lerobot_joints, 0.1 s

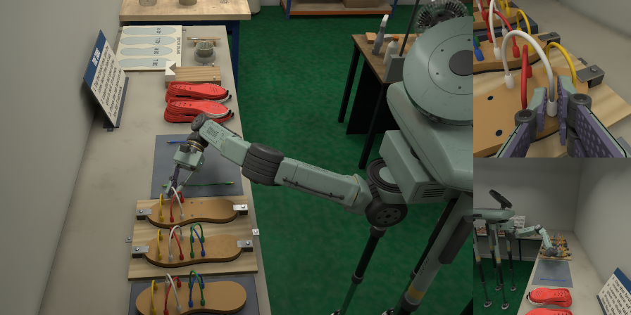R joints 4 111 118 78 -70 -115 50, 813 -171 72, 44 79 -42, 88 -48 1, 11. Torso joints 603. Base. Camera 736 752 1027, -9 -74 -66, -99 10 3
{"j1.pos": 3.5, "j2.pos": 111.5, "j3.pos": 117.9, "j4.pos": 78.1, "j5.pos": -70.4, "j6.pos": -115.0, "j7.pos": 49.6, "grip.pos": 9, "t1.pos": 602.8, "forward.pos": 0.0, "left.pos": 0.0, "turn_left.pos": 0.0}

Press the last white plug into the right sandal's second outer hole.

{"j1.pos": 3.5, "j2.pos": 111.2, "j3.pos": 117.9, "j4.pos": 78.0, "j5.pos": -70.5, "j6.pos": -114.8, "j7.pos": 49.6, "grip.pos": 0, "t1.pos": 602.5, "forward.pos": 0.0, "left.pos": -0.1, "turn_left.pos": 0.0}
